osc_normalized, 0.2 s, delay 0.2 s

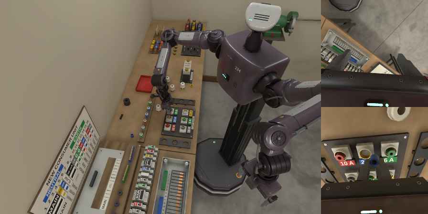R 372 -236 86, -16 12 -98, -58 -81 0, 21. L 404 481 470, 0 0 -100, 0 100 0, 110. Base. Camera 771 594 1249, -24 -59 -77, -90 43 -5

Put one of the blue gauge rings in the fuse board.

[0.005, 0.012, -0.018, 0.000, 0.000, 0.000, 0.80, -0.002, 0.000, 0.001, 0.000, 0.000, 0.000, -1.00, 0.000, 0.000, 0.000]
